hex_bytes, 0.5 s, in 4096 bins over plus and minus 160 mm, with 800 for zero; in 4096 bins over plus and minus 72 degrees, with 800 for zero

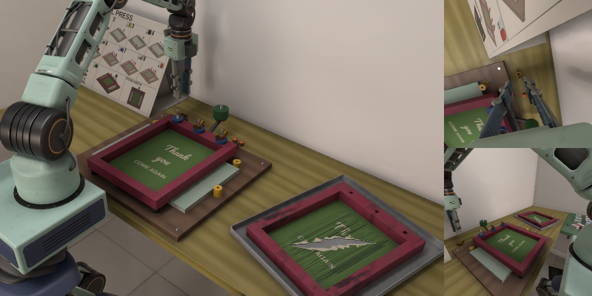R -108 711 1377, 0 100 -1, 63 1 77, 31. Base. Camera 1621, 2 56 83, 100 -3 0

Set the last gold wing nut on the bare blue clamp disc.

810818AB97FE7F27F5C5C800800800
